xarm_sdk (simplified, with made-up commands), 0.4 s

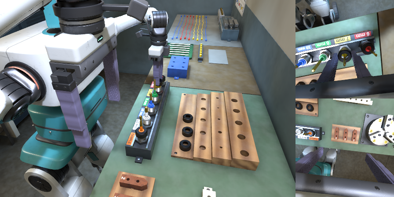R 307 -256 328, 0 0 -100, 0 -100 0, 128. L 312 257 123, 0 0 -100, 5 100 0, 42. Base. Camera 479 -535 581, -22 79 -57, 97 25 -2
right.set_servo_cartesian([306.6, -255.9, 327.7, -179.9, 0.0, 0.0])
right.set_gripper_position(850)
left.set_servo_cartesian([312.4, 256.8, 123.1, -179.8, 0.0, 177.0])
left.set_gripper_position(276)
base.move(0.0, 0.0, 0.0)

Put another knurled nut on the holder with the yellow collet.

right.set_servo_cartesian([306.5, -256.1, 327.6, -179.9, 0.0, 0.0])
left.set_servo_cartesian([313.0, 256.5, 107.6, -179.9, 0.2, 181.8])
left.set_gripper_position(222)
